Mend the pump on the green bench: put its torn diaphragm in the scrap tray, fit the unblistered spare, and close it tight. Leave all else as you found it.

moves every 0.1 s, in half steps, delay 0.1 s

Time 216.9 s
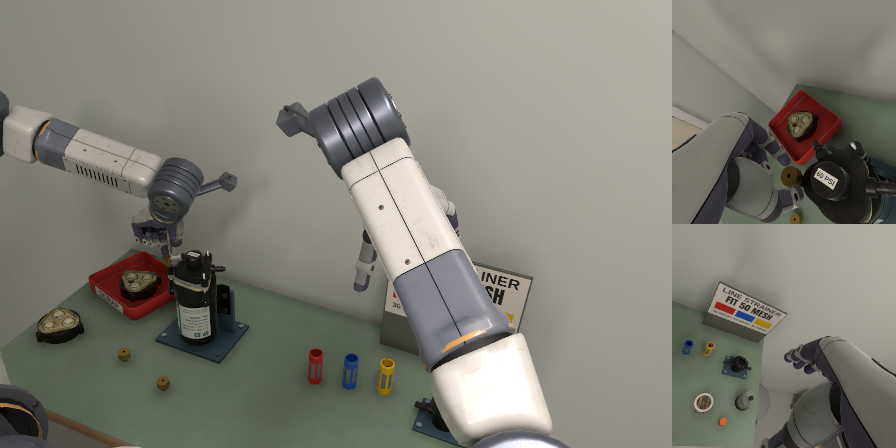C531 R523597397500600500567500574096t515488623i521606624m504606625r487607622l472604602e534585309 L433663491501600501567500426013t515473625i516433626m506457574r490459566l479461559e367594475

L500502500t500496500i500504500r500501500
Lt501494498i501507498r500500499
Lt502488497i502513496m500500497r500500497l501499498
Lt501489497i501512496
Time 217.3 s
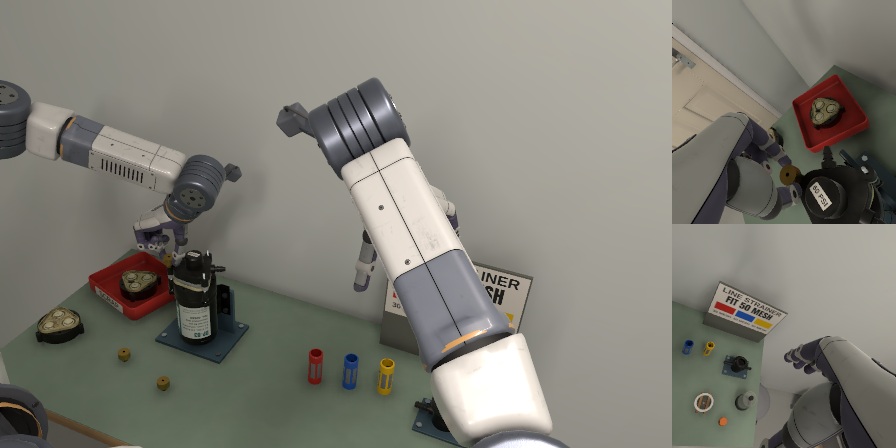C531 R523597397500600500567500574096t515488623i521606624m504606625r487607622l472604602e534585309 L433663490499600501584501446008t515470624i516437626m506457574r490460565l479461559e376592474

Lt501491497i501510497m501500497r500500497l501499497
Li501508497m500500497r500500497
Lt501492498m500500497r500500497l500500498
Lt501490497i501510497m500500497r500500497l500500498
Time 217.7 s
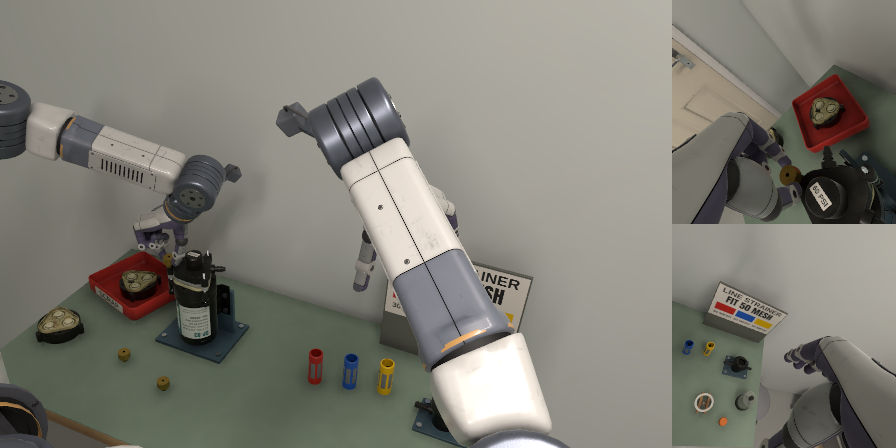C531 R523597397500600500567500574096t515488623i521606624m504606625r487607622l472604602e534585309 L433663490499600500584501446008t515470624i516437625m506457569r490460561l479460556e376592474

L500500497t502484495i502516495m500500497r500500497l500500498
Lt502478493i503521492m500500497l500499498
Lt502479493m500500497r500499498l500499498
Lt502481493
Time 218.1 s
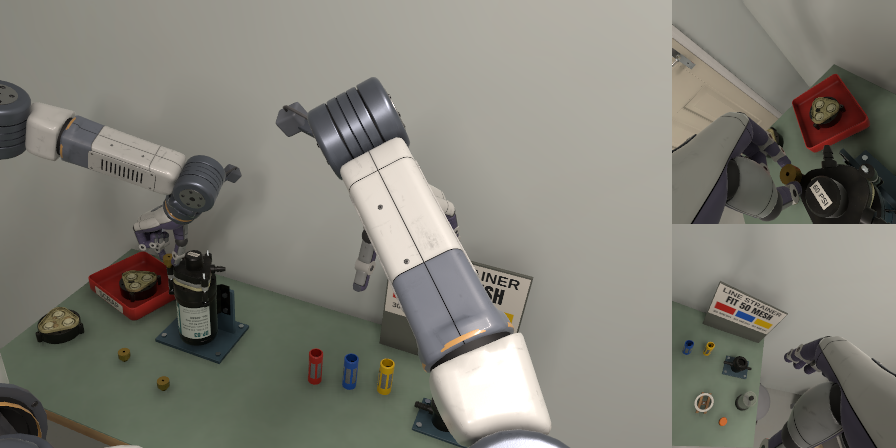C531 R523597397500600500567500574096t515488623i521606624m504606625r487607622l472604602e534585309 L433663490499600500584501446006t516468624i515437625m506457566r490460558l479460553e376592474

Lt501482494i503519493m500499498l500499499
Lt501484495i503518494r499499499l500499499
L500500500499522498500i503517494m500499499
L500500500499568498500t501485495r500499499
L500498500500606500500t501486496i503516495r500499499e427478501
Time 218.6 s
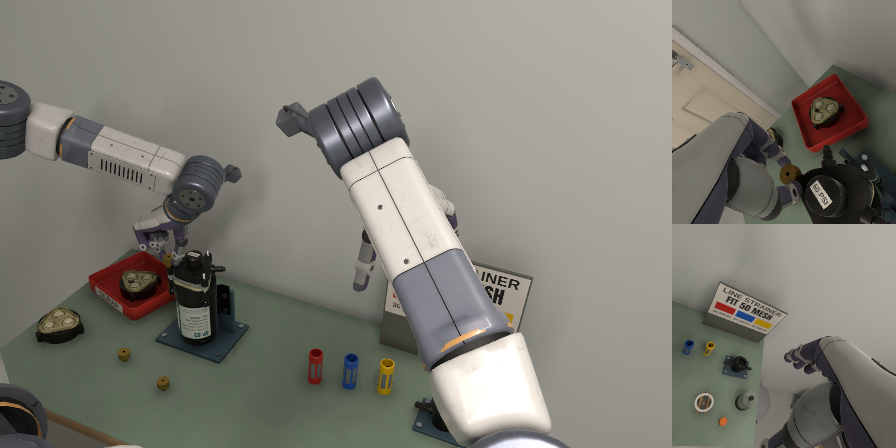C531 R523597397500600500567500574096t515488623i521606624m504606625r487607622l472604602e534585309 L433663490500600500582500442007t516468624i515437625m506455563r490458557l478458551e375592474

L499498498500624500500t501487496i502515495
L502500499500626500500e398486492
L502500499500628500500t501487496
L500500497500626500500r500499500
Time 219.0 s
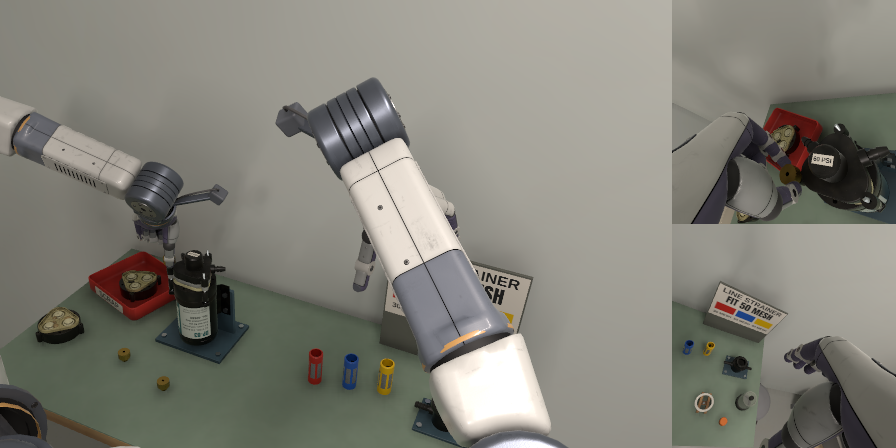C531 R523597397500600500567500574096t515488623i521606624m504606625r487607622l472604602e534585309 L433663490499600500518500402007t515469624i515437625m506455563r490457556l478458551e359589474

L499500498499622498500e387510473
L499500498499612498500e414502473
L499500498500596497500
L500500497499582498500e462498485
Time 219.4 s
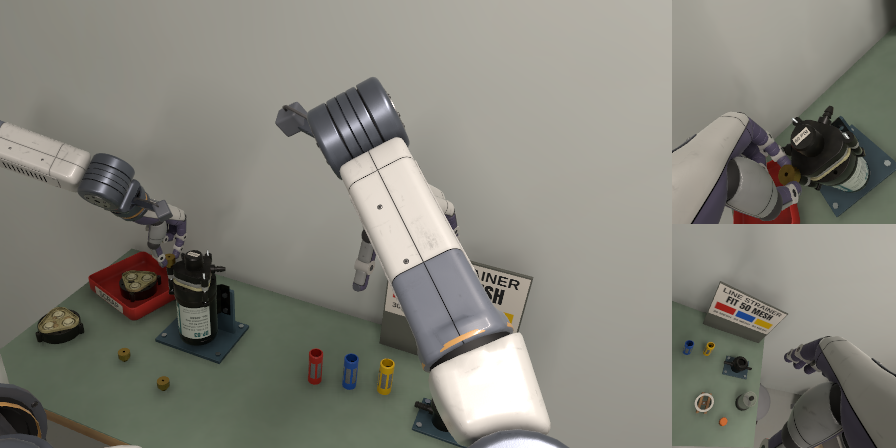C531 R523597398500600500567500574096t515488623i521606624m504606625r487607622l472604602e534585309 L433663490499600500440499420007t515468624i515437625m506455563r490457556l478458551e339590469

L499500498499576498500
L500500500497572500500i503516495
L500500500499568498500e497512500
L500500500500566500500t501491497i502512496
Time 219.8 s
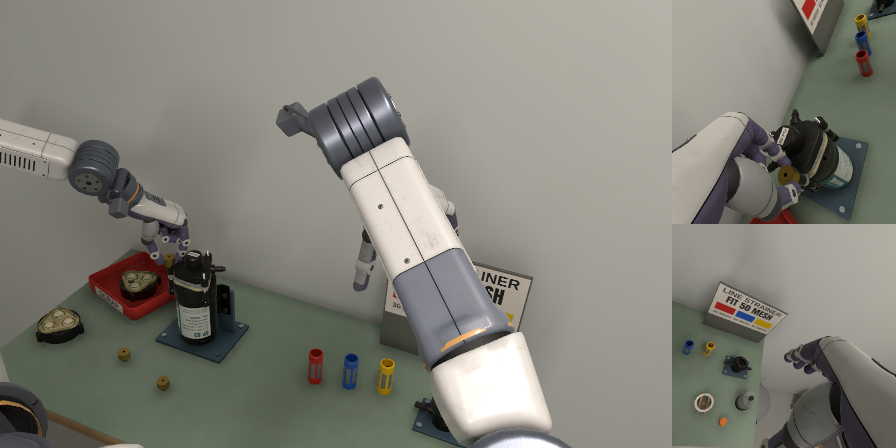C531 R523597397500600500567500574096t515488623i521606624m504606625r487607622l472604602e534584309 L433664490500600500408500462007t515468624i515437625m506455563r490457556l478458551e333590467

L500500500500568500500t501495499i501507498
L500500500500574500500
L502500499499580498500t501493498m500500501
L499500498499584498500
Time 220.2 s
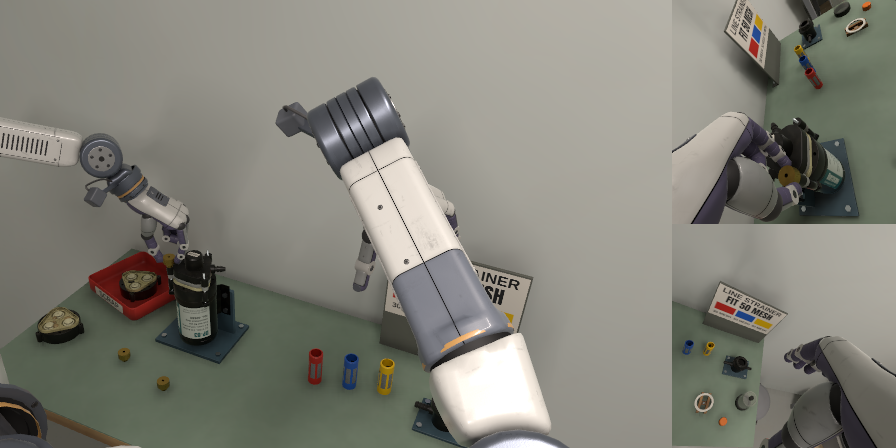C531 R523597397500600500567500574096t515488623i521606624m504606625r487607622l472604602e534585309 L433663490500600500400500507009t515470624i516438625m506455563r490457556l478458551e335593468

L499500498500598500500
L502500499500614500500t500491498i501508498e592512525
L502500499500624500500i501510497m500500499
L502500499500628500500t501489497i502511497e622506518
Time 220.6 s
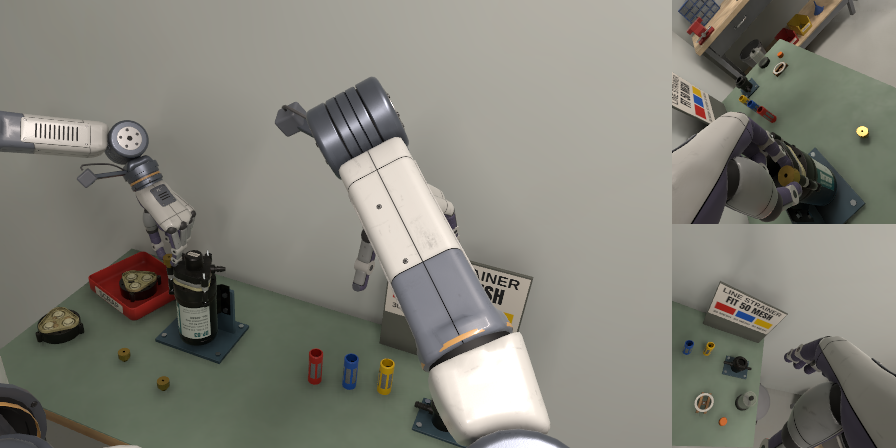C531 R523597397500600500567500574096t515488623i521606624m504606625r487607622l472604602e534585309 L432664490500600500425500566008t515470624i516438625m506455564r490457556l478458551e347597472

L502500499500626500500t501486496i502512496
L502500499501628502500t501484495i502513496e617500502
L502500499501628502500t500483495i502514496
L502498499501624502500t500486496i502512496e587490491
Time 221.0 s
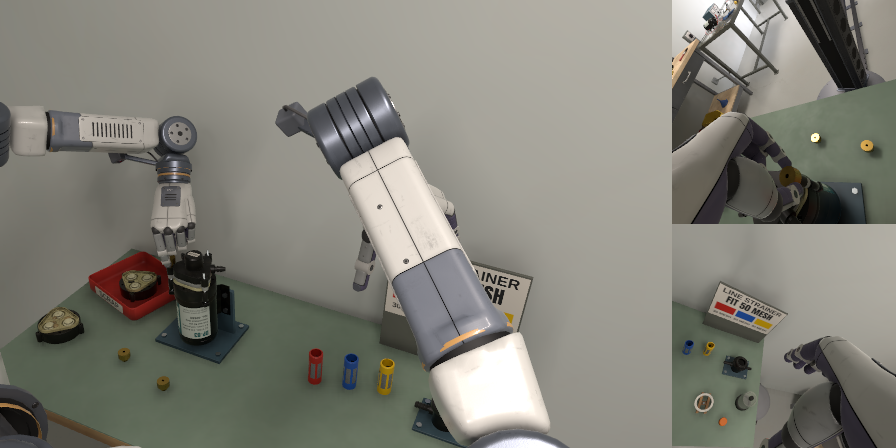C531 R523597398500600500567500574096t515488623i521606624m504606625r487607622l472604602e534585309 L433664490501600499500501600008t517470624i516439625m507455563r490457556l478458551e369599475

L500498497501584502500t500495499i501504499
Lt499501500i500499500
L500492500t498503500i500497500
L498484501t498503500i500496500
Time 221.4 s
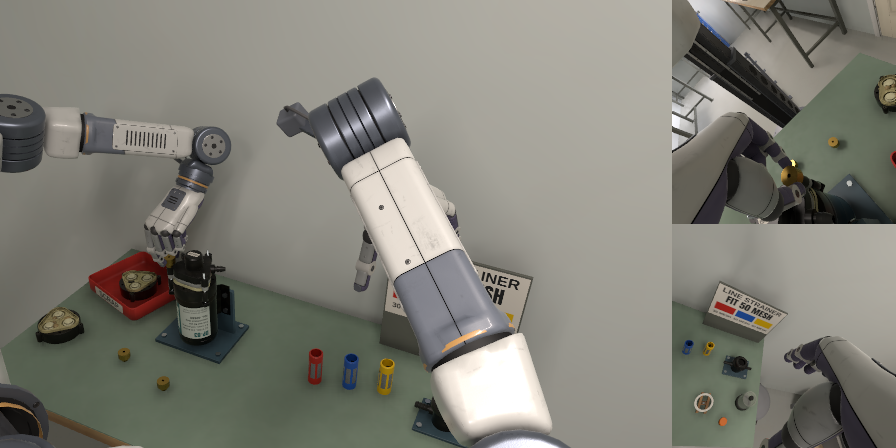C531 R523597397500600500567500574096t515488623i521606624m504606625r487607622l472604602e534585309 L433663490501600499555501583010t518472625i516439625m507455563r490457556l478458551e380598474

L498472501
L498466501501502502500i499497500m500501502r500501502l500501501
L501468502t499500500i499497500m500501506r500502503l501502503
L501476502m500501508r500503504l501502505
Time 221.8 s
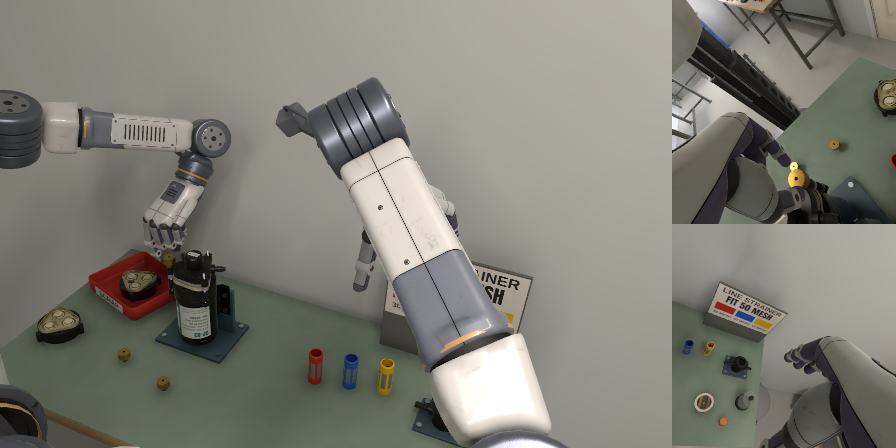C531 R523597397500600500567500574096t515488623i521606624m504606625r487607622l472604602e534585309 L433659490500600499556500583014t517474625i516434625m507456563r490457557l478459551e380596474

L500486500t499500500m500500507r500501506l500501505
Lm500500505r500501505l500500503e499488498
Lt499500500r500500504l500500502
Lm500500502l500500502
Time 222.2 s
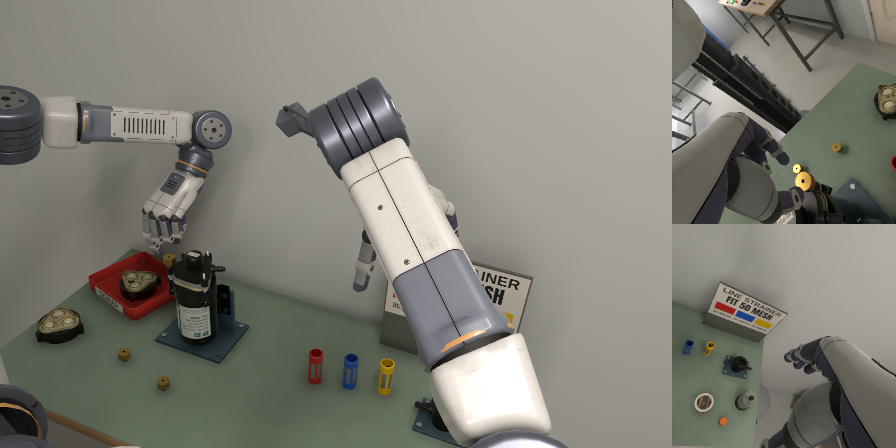C531 R523597397500600500567500574096t515488623i521606624m504606625r487607622l472604602e534585309 L433655490500600499556500583015t516475625i515432625m507457572r490460563l478460557e380594474

Lr500500502
L500494497500498500500l501500501
L501484492500492500500
L501478474500472500500
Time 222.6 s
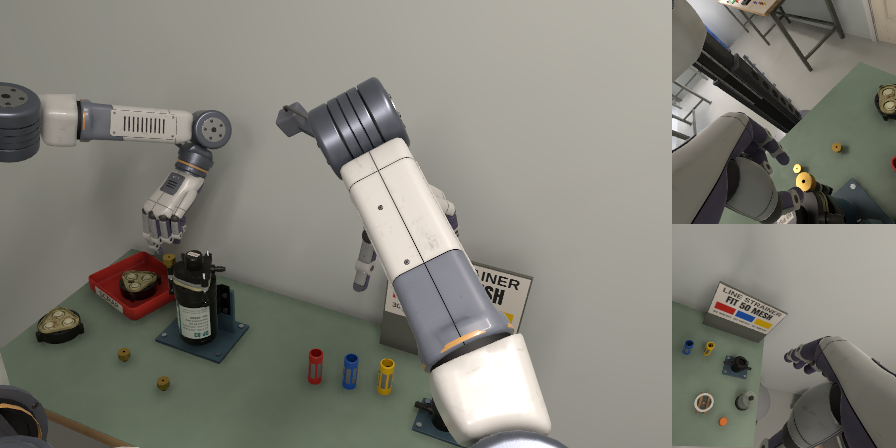C531 R523597397500600500567500574096t515488623i521606624m504606625r487607622l472604602e534585309 L433655489500600500555500583015t515475625i515432625m507457574r490460566l479461559e380593473

L500484448500442500500
L500498428500416500500e416498506
L499510417500402500500e395502502
L501524416500394500500e385504494
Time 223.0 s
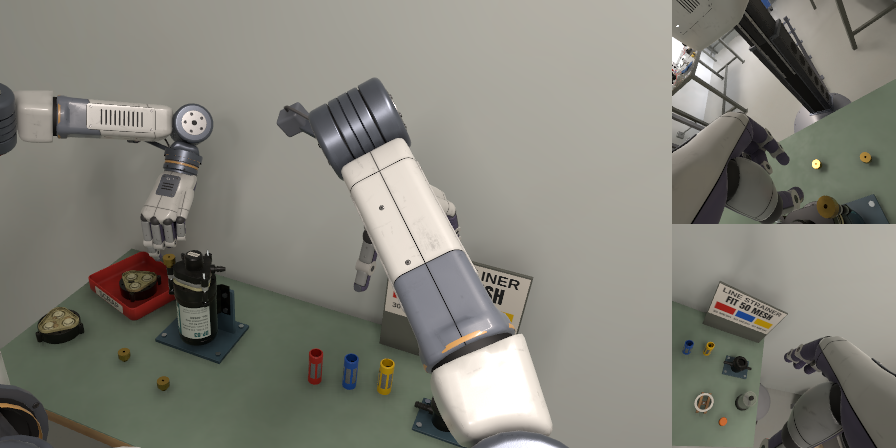C531 R523597397500600500567500574096t515488623i521606624m504606625r487607622l472604602e534585309 L433652481500600500525500597015t515475625i515432625m507457574r490460566l479461559e370592474

L502542424499392498500e386514489
L503558436499392498500e395518484
L501574450499392498500e404520480
L499576461500398497500e420516478
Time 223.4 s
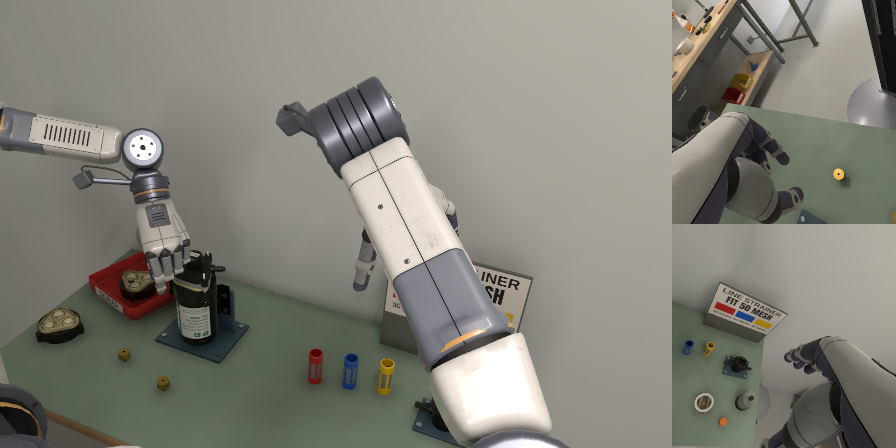C531 R523596397500600500567500574096t515488623i521606624m504606625r487607622l472604602e534584309 L434661465499600500448499585015t515475625i515432625m507457574r490460566l479461559e349594473

L500576473500408497500e443512482
L500568480500416497500e466504487
L501560484500426497500e483502493
L501554487500434497500e485512496
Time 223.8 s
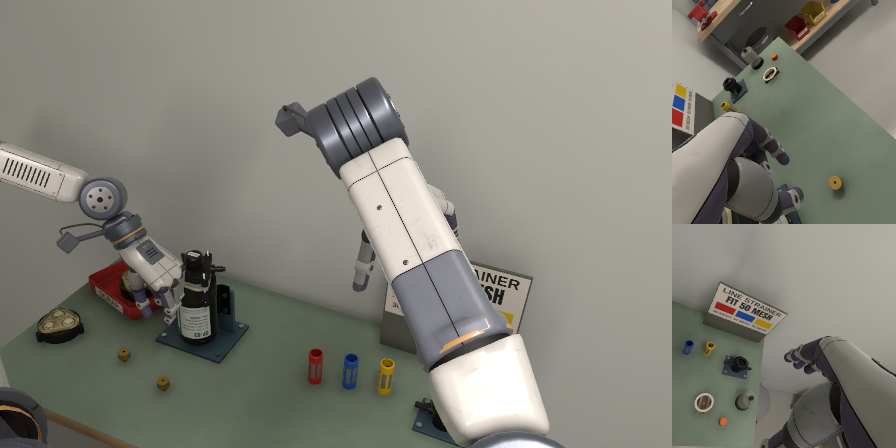C531 R523597397500600500567500574096t515488623i521606624m504606625r487607622l472604602e534585309 L433676460499600500408499539015t515475625i515432625m507457574r490460566l479461559e338596469

Re500498497 L500550490499442498500e488534497
Re500500497 L500550490500442500500e486556495
L500554490500438500500e487572492
L500556493502432499500e495582489
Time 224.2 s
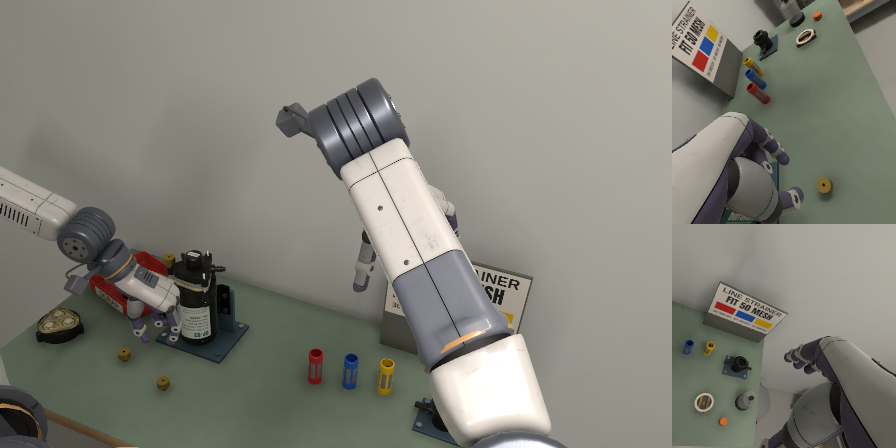C531 R523597397500600500567500574096t515488623i521606624m504606625r487607622l472604602e534585309 L434686457499600500400499500015t515475625i515432625m507457574r490460566l479461559e336602469

L501554494502432499500
L502544496502442499500
L503532498502458499500
L502518499502478499500
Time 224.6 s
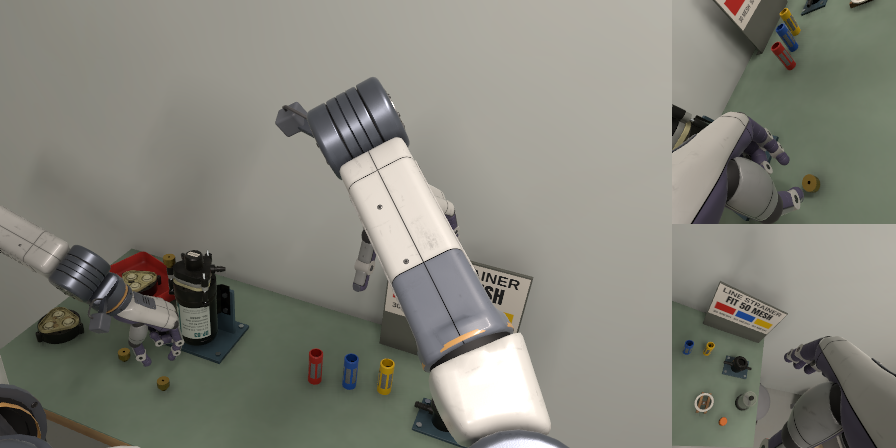C531 R523597397500600500567500574096t515488623i521606624m504606625r487607622l472604602e534585309 L434696456500600500409500459015t515475625i515432625m507457574r490460566l479461559e336616467

L502506499502492499500
hold
hold
L501516502
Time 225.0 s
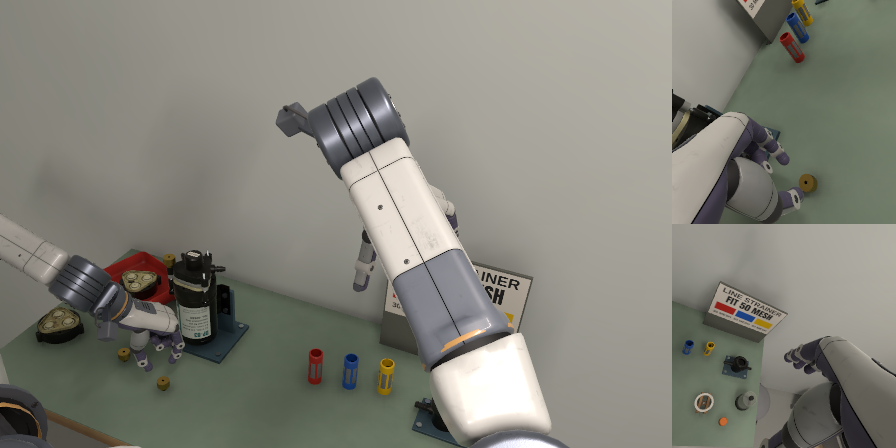C531 R523597397500600500567500574096t515488623i521606624m504606625r487607622l472604602e534585309 L434697456500600501412501453015t515475625i515432625m507457574r490460566l479461559e337619467

L501532502498500501500
L500544503
L501546502
L500544500
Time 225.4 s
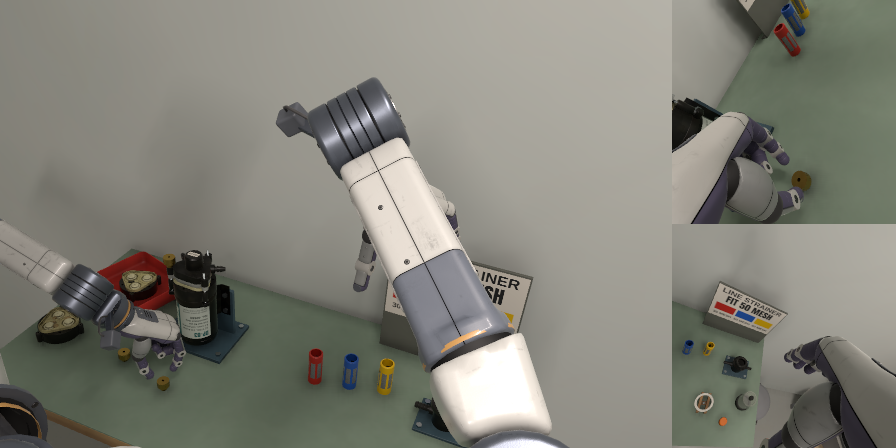C531 R523597397500600500567500574096t515488623i521606624m504606625r487607622l472604602e534585309 L434703457500600500412500453015t515475625i515432625m507457574r490460566l479461559e338621467

L500538500t500494500i500505500
L500522500
L500508500500498500500i500505500
L500500500500496500500t500497499i500503499
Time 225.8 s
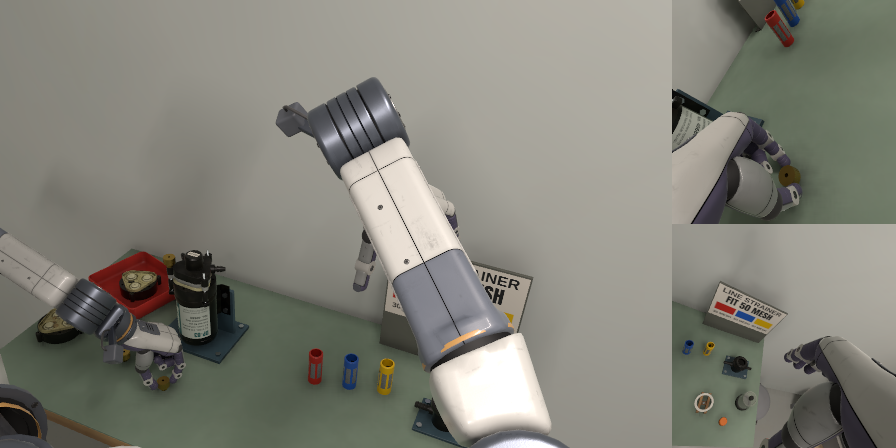C531 R523597397500600500567500574096t515488623i521606624m504606625r487607622l472604602e534585309 L434709457500600500412500453009t515470625i515436625m507457574r490460566l479461559e340625466

Lt501490497i502509497m500499498r500500498l500500499
Lt502484494i503516494m500500497r500500497l500500497
Lt502482494i503517494m500500497r500500497
Lm500500497r500500497l501500498
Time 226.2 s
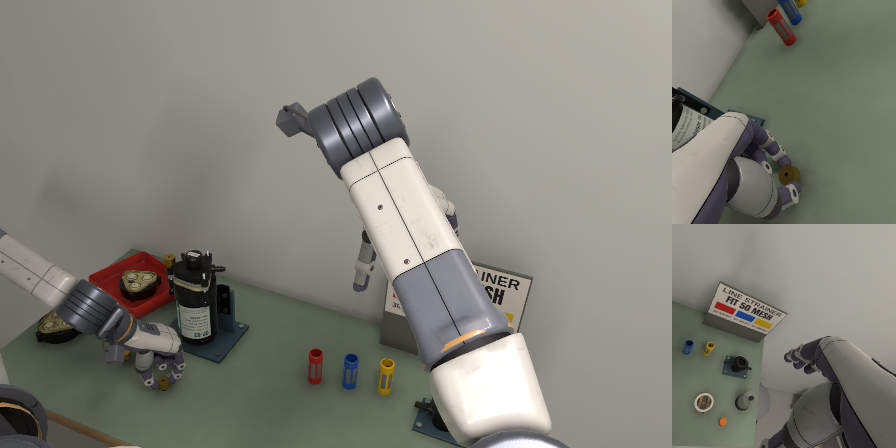C531 R523597397500600500567500574096t515488623i521606624m504606625r487607622l472604602e534585309 L434709457500600500412500452006t515468624i516437625m507457571r490460564l479460557e340625466

L500490500i502517494m500500497r500500497l501499498
L500472500m500500497r500500497l500499498e496480505
L501446502500492500500t502482494m500500497r500500497l500500498
L502420503500476500500m500500497r500500497l500500498
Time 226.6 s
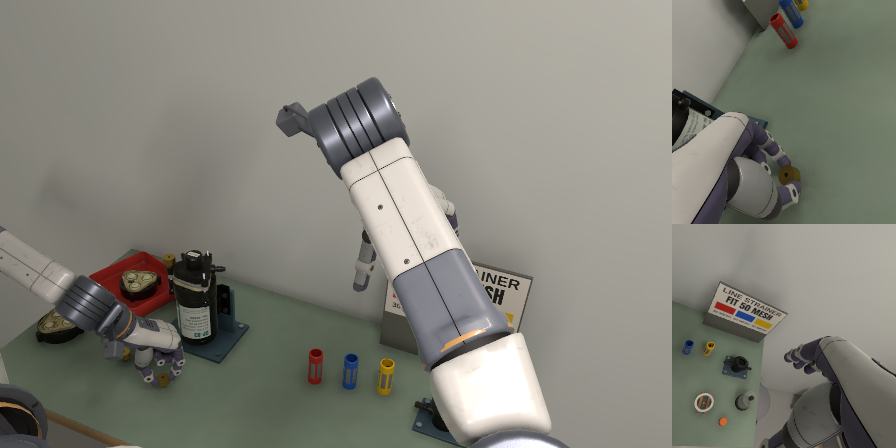C531 R523597397500600500567500574096t515488623i521606624m504606625r487607622l472604602e534585309 L434706457500600500413500452006t515468624i515438625m507456568r490460560l479460554e340624467

L504398505500450500500
L506382508500420500500m500500497r500499498l500499498e536486516
L507374510500400500500e569488524
L508370511501392502500
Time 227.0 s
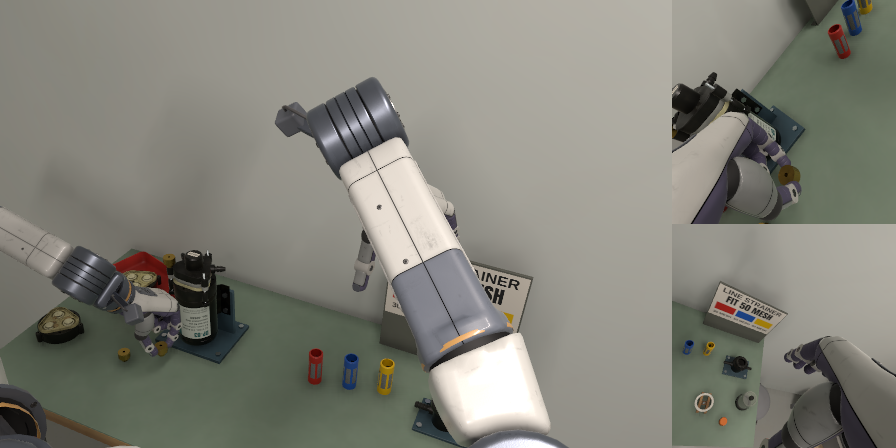C531 R523597397500600500567500574096t515488623i521606624m504606625r487607622l472604602e534585309 L435686458501600499438500422006t515468624i515437625m507456564r491459557l479459552e341620468

L508374511500396503500m500499499r499499499l500499499
L511382512500402503500e614466521
L513392515500406503500e610416522
L519402526501412502500r500498499e602366515
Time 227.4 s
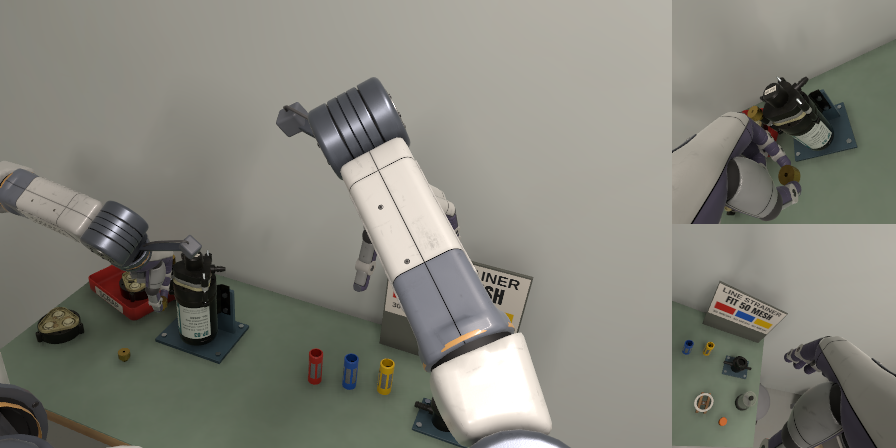C531 R523597397500600500567500574096t515488623i521606624m504606625r487607622l472604602e534584309 L436662460501600499501499400007t515468624i515437625m507455563r490459556l478458551e360617473

L524408537501414502500e583348502
L534436554500410503500e584366486
L549478575500402503500e591400476
L555520586501404502500e598438472
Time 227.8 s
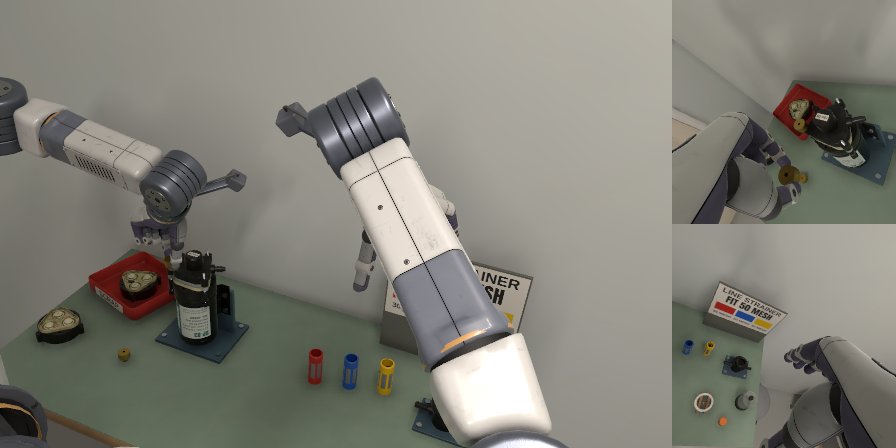C531 R523597397500600500567500574096t515488623i521606624m504606625r487607622l472604602e534585309 L441647468500600499558500419007t515468624i515437625m507455563r490457556l478458551e377591474

L550546577502420499500e589472473
L533556553502448499500e565498480
L515552528502476499500e537514490
L503536508
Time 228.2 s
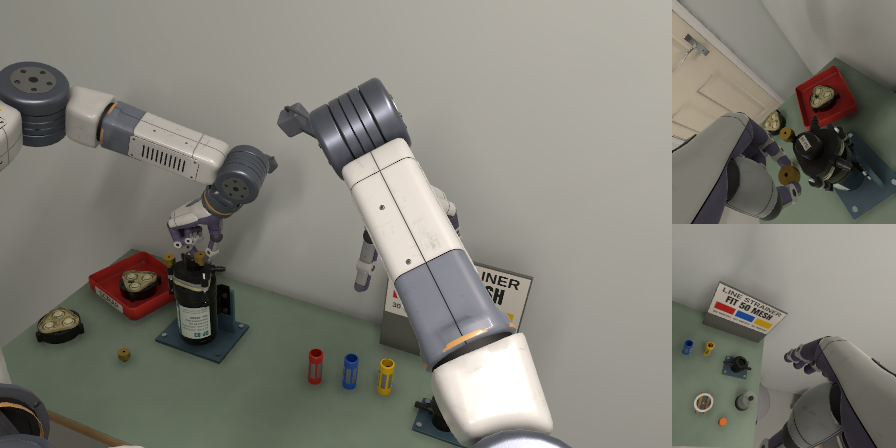C531 R524597398500600500567500574096t515488623i521606624m504606625r487607622l472604602e534585309 L450656481500600500589500455007t515468624i515437625m507455563r490457556l478458551e394583469

L500518500499500498500
hold
L500500500500500500500
hold
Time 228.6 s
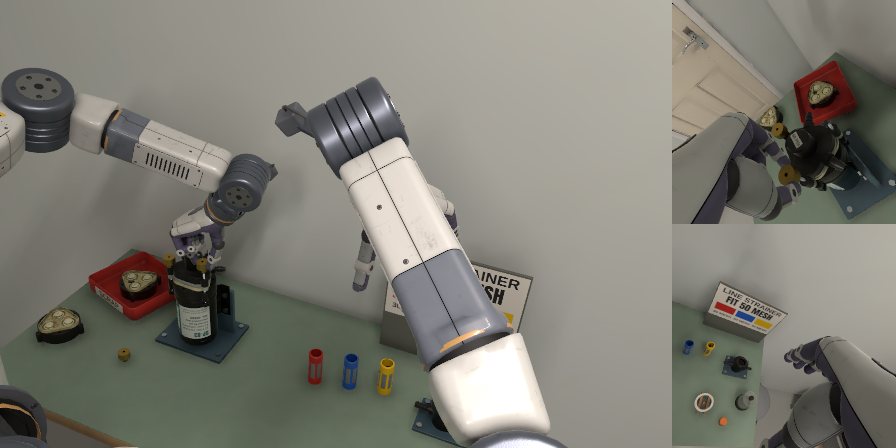C531 R523596397500600500567500574096t515488623i521606624m504606625r487607622l472604602e534585309 L450659482500600500590500456007t515468624i515437625m507455563r490457556l478458551e396586468

hold
L500502503
L500504503
L500508503
L501512502
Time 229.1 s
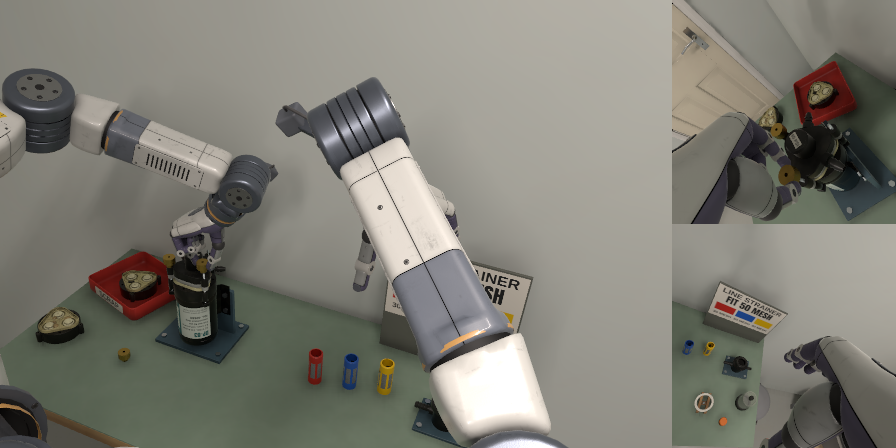C531 R523597397500600500567500574096t515488623i521606624m504606625r487607622l472604602e534585309 L450660482500600500590500456007t515468624i515437625m507455563r490457556l478458551e396586468

L500514500
L500514500
L500510500
L500508500
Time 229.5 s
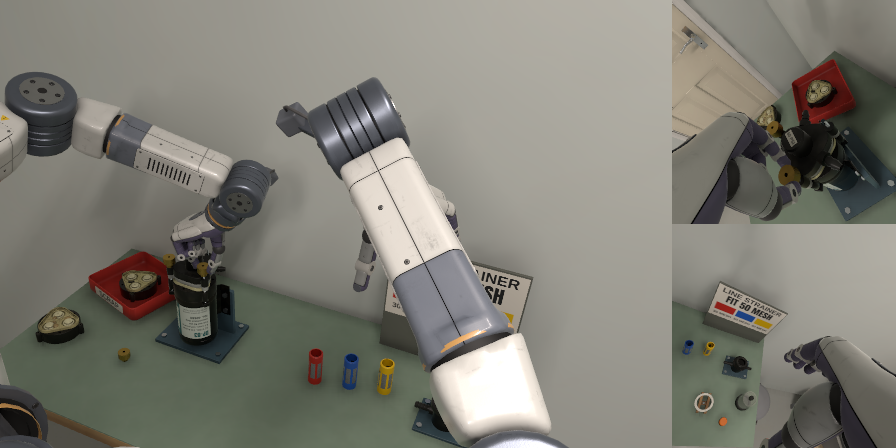C531 R523597397500600500567500574096t515488623i521606624m504606625r487607622l472604602e534585309 L450662482500600500590500456007t515468624i515437625m507455563r490457556l478458551e396587469

hold
hold
L500502500500548500500t502479493i503520493
L500502500500596500500t503476491i504522491e455470510
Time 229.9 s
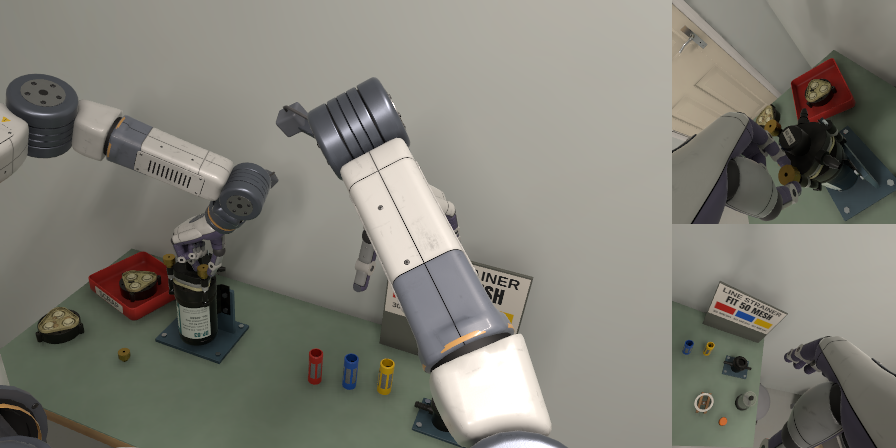C531 R523597397500600500567500574096t515488623i521606624m504606625r487607622l472604602e534585309 L450663482500600500590500456007t515468624i515438625m507455563r490457556l478458551e396588469

L497500500500626500500i504523491
L498500501500628500500e414468515
L498502501500626500500t502477491i504522491
L500502500500628500500t501478492i504521492e391488512
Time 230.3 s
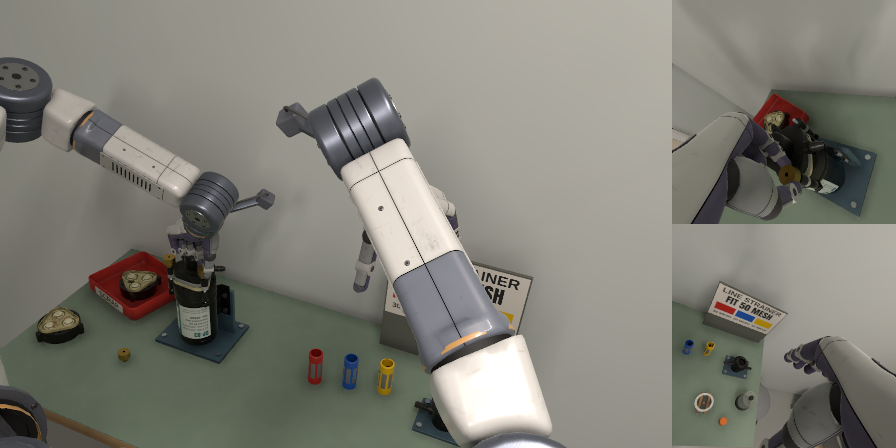C531 R523597397500600500567500574096t515488623i521606624m504606625r487607622l472604602e534585309 L450663482500600500538500407007t516468624i515438625m507455563r490457556l478458551e385582471

L499502498499628498500t501479493i503519493e379516510
L500502500499626498500t501480493
L498502501499616498500t502481493i503519493
L498502501502604499500t502482494i503517494
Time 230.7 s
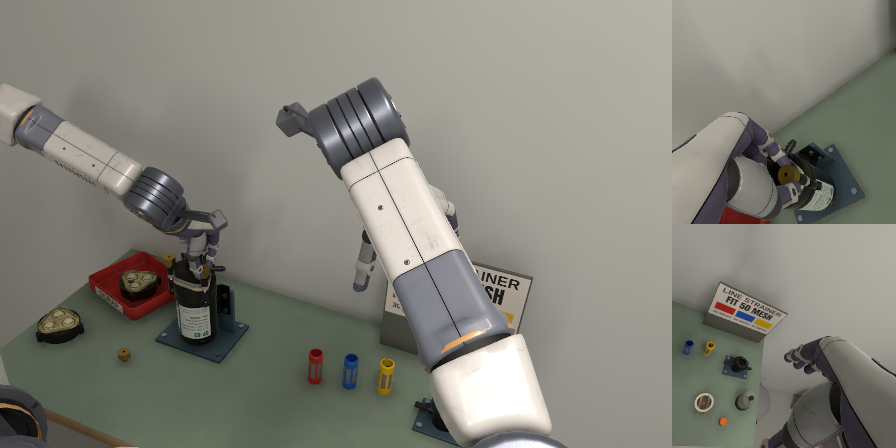C531 R523597397500600500567500574096t515488623i521606624m504606625r487607622l472604602e534585309 L450663482499600499455499411006t515468624i515438625m507455563r490457556l478458551e363583473

L500502500500592500500t502483494e453496492
L500502500499578498500t501483494
L500502500499568498500i503518494
L500502500499562498500t501481494i503519494
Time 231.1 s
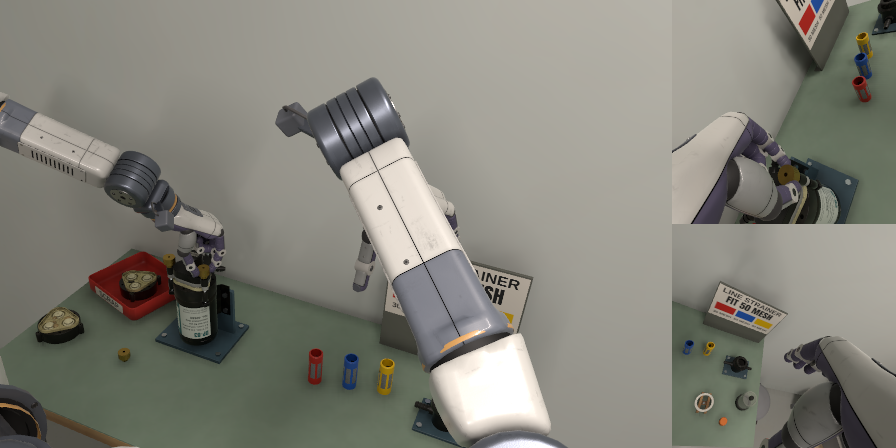C531 R523597397500600500567500574096t515488623i521606624m504606625r487607622l472604602e534585309 L450663482499600500410499456007t515468624i515437625m507455563r490457556l478458551e352583472

L501502502500562500500e488534504
L501502502500564500500
L498502501499568498500t503482494i503517494
L500502500499570498500t502484495i502514495
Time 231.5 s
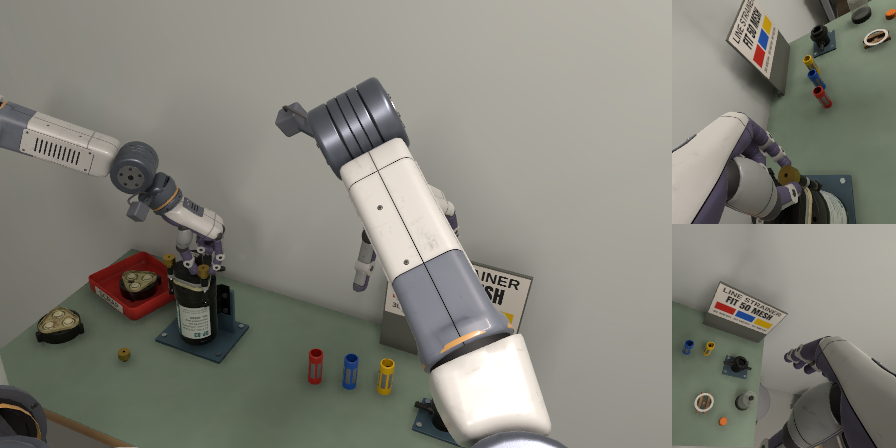C531 R523597397500600500567500574096t515488623i521606624m504606625r487607622l472604602e534585309 L450663482500600500400500496007t515469624i515438625m507455563r490457556l478458551e350588472

L500502500500576500500t502487496i502511496
L500502500501592502500t501488497i502510497
L500502500500606500500e574532511
L500502500498618501500t501485495i502514495
